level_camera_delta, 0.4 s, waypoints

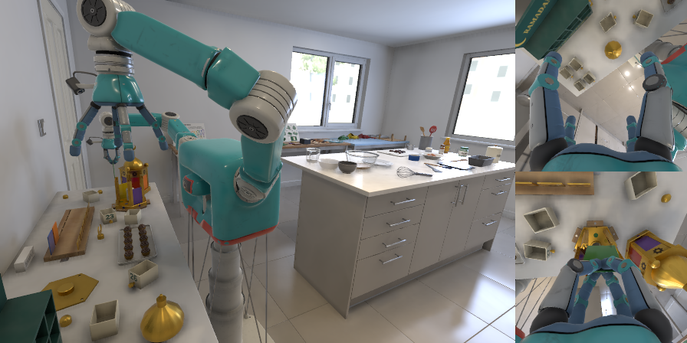R -721 328 1269, -5 99 11, 31 -9 95, 2, tips 0 -7 122, 8 0 122, 0 8 123, -8 0 122. L -246 93 471, 0 100 0, -55 0 83, 126, tips 0 73 123, 73 0 123, 0 -73 123, -73 0 123. Base. Camera 577, 1 27 96, 100 -4 0

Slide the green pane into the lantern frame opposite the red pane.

R502510500501500501498t500514491i480498486m501479485r518498488 L500500500 B500500500
